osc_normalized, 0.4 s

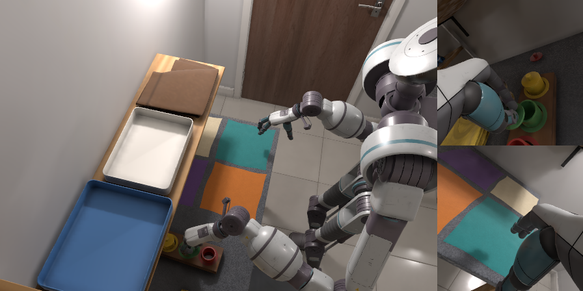R 355 -218 112, 0 0 -100, 100 0 0, 119, tips 21 -14 152, 30 130 154, 6 130 155. L 582 397 112, 13 6 -99, -88 -46 -14, 1, tips 23 -48 152, 30 -67 153, 5 -73 155. Base. Camera 420 898 1522, 10 -57 -82, -97 -23 4

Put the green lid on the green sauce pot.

[0.000, 0.000, 0.000, 0.000, 0.000, 0.000, -1.00, 0.000, 0.000, 0.000, 0.000, 0.000, 0.000, 0.000, 0.000, 0.000, 0.021, -0.023, -0.010, 0.000, 0.000, 0.000, 1.00, 0.000, 0.000, 0.000, 0.000, 0.000, 0.000, 0.001, 0.006, -0.005, 0.000, 0.000, 0.000]
